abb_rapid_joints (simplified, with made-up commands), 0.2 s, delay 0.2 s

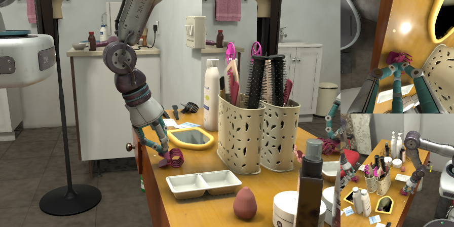R joints -7 70 134 -47 18, 373 38 43, 39 5 -92, 91 -20 37, 0, tips 0 -4 122, 4 2 123, -4 2 123. Torso joints 709. Camera 263 -688 326, 17 95 -26, 98 -18 -1
MoveAbsJ [-6.8,69.9,134.2,-47.2,17.8], v10, fine, tool0;
g_MoveTo 0.0;
Set_thumb [0.0,-3.6,122.4];
Set_index [4.0,2.3,123.0];
Set_middle [-4.0,2.3,122.6];
Set_torso [709.2];

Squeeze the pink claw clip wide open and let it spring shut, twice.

MoveAbsJ [-6.9,68.8,135.2,-47.3,17.3], v30, fine, tool0;
g_MoveTo 45.0;
Set_thumb [0.0,23.3,101.6];
Set_index [-27.7,-16.5,88.1];
Set_middle [27.7,-16.5,88.7];
